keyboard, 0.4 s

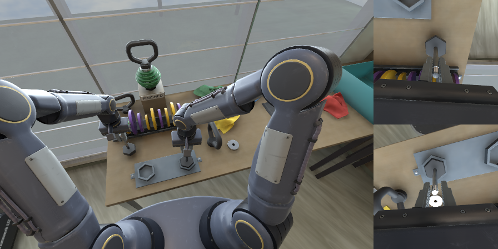R -1 614 323, -1 100 0, -99 -1 -11, 22. L -293 623 383, 0 100 -1, -98 0 -19, 12. Base. Camera 756, 0 80 60, 100 0 0

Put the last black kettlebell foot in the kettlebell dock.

R> d2 r41 w49 i3 q2 j1 L> d51 r30 s59 x11
